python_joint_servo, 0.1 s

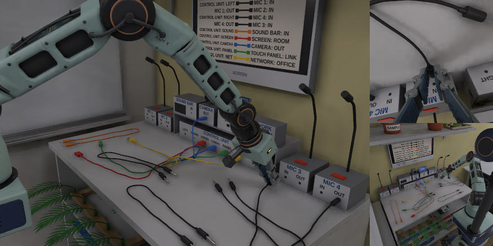R joints 37 55 23 86 -15 10 -15, 713 -206 861, 57 0 -82, -1 100 0, 13. Torso joints 368. Base. Camera -4 -707 1309, 59 74 -32, 78 -62 0
arm.servo_j([0.641, 0.967, 0.396, 1.500, -0.262, 0.172, -0.261])
arm.gripper.move(0.013)
torso.move(0.368)
base.move(0.000, 0.000, 0.000)

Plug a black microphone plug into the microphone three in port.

arm.servo_j([0.657, 0.982, 0.413, 1.486, -0.268, 0.166, -0.276])
arm.gripper.move(0.000)
